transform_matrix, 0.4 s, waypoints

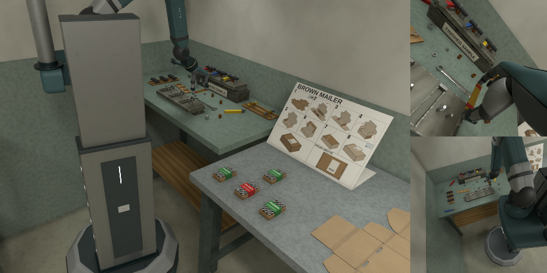R 142 -473 956, -5 -3 -100, 22 -97 2, 44, tips 15 7 125, 16 87 125, 6 45 63. Base. Camera -1197 153 1536, 78 -39 -50, -42 -91 4
matrix: 0.973 0.224 -0.054 0.142 0.223 -0.975 -0.028 -0.473 -0.059 0.015 -0.998 0.956; gripper: 0.044; thumb: 0.015 0.007 0.125; index: 0.016 0.087 0.125; middle: 0.006 0.045 0.063
base: 0.000 0.000 0.000

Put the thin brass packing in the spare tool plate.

matrix: 0.973 0.223 -0.056 0.142 0.222 -0.975 -0.028 -0.473 -0.061 0.015 -0.998 0.956; gripper: 0.029; thumb: 0.015 0.016 0.125; index: 0.016 0.078 0.125; middle: 0.006 0.045 0.062
base: 0.115 0.000 0.003
